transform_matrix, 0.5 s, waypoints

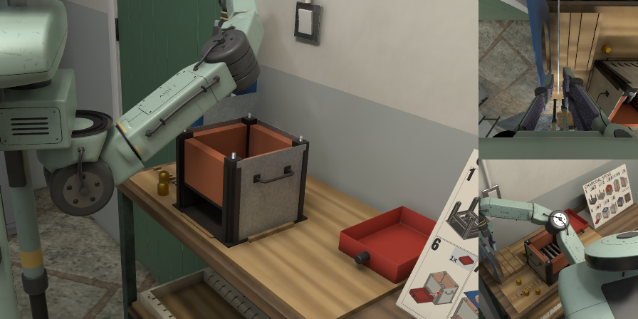R 573 421 232, -10 -5 -99, 42 -91 0, 16. Base. Camera 307 -939 600, 20 90 -39, 98 -21 4
matrix: 0.902 0.419 -0.100 0.573 0.416 -0.908 -0.050 0.421 -0.112 0.003 -0.994 0.232; gripper: 0.016
base: 0.000 0.000 0.000

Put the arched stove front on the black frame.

matrix: 0.874 0.419 -0.245 0.578 0.401 -0.908 -0.123 0.423 -0.274 0.010 -0.962 0.196
